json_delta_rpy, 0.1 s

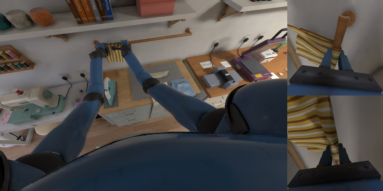R 894 -32 1204, 95 1 -31, 31 -1 95, 24. L 895 118 1204, 92 -24 -30, 31 0 95, 24. Base. Camera 98 -15 1715, 46 -11 -88, -23 -97 0

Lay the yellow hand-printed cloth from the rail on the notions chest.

{"right": {"position": {"x": -1.2, "y": 0.1, "z": 0.4}, "grip": 0.23}, "left": {"position": {"x": -1.4, "y": -0.1, "z": 0.5}, "grip": 0.23}}
